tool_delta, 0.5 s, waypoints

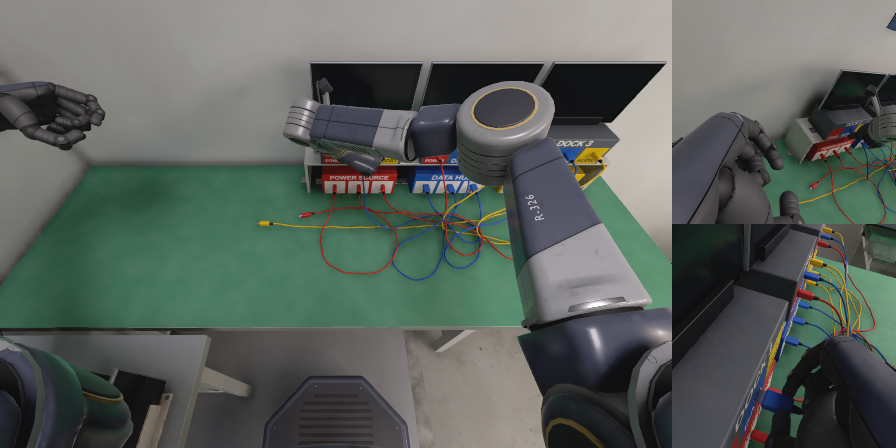R 66 463 523, 3 90 44, 100 -1 -4, 5, tips 18 33 106, 18 60 108, 7 45 63, -10 42 56, -22 42 51. L -383 268 372, 82 56 -16, -19 0 -98, 12, tips 18 -28 107, 17 -66 108, 6 -43 74, -10 -40 66, -21 -39 59. Base. Head 0 54. Camera 1407, 0 81 59, 100 0 0

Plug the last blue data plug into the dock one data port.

R503500501500500500496t501508497i502491495m500500501r500501500l500500500 L500500500500500500500t500500501i500500500m500500500r500500500l501499499 B500500501 E499499
